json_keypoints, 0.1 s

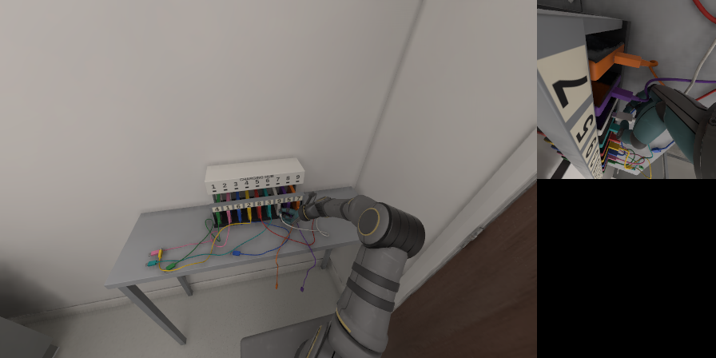R 552 -16 917, 59 80 -5, -12 2 -99, 3, tips 11 28 91, 16 48 93, 5 38 53. Base. Camera 25 140 1505, 79 -17 -59, -21 -98 0
{"arm": {"points": [481.0, -112.5, 923.6, 553.3, -16.2, 928.3, 550.6, -15.7, 905.9], "thumb": [10.7, 27.6, 90.7], "index": [16.0, 47.6, 92.7], "middle": [5.1, 37.9, 52.8]}, "base": [0.0, 0.0, 0.000]}

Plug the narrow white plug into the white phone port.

{"arm": {"points": [481.1, -112.5, 923.2, 553.2, -16.1, 927.0, 551.0, -15.8, 907.2], "thumb": [13.6, 32.0, 89.3], "index": [16.1, 43.2, 90.9], "middle": [5.1, 36.9, 55.0]}, "base": [0.0, -0.1, 0.000]}
